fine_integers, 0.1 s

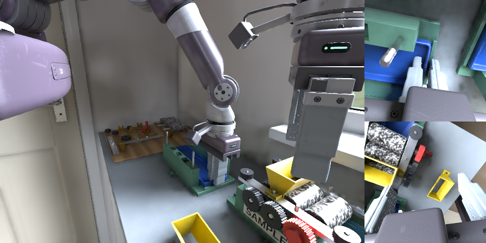R 401 -304 212, 0 0 -100, -81 -58 0, 94. L 446 -94 33, 0 1 -100, 1 -100 -1, 13. Base. Camera 177 -414 304, 45 85 -28, 88 -47 0
40099,-30370,21216,-27922,14304,18,9400,44578,-9411,3283,-31306,-80,40,1302,0,0,0

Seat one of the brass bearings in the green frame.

40099,-30377,21208,-27930,14308,15,9400,44640,-9423,4780,-31288,-86,62,1302,8,9,0
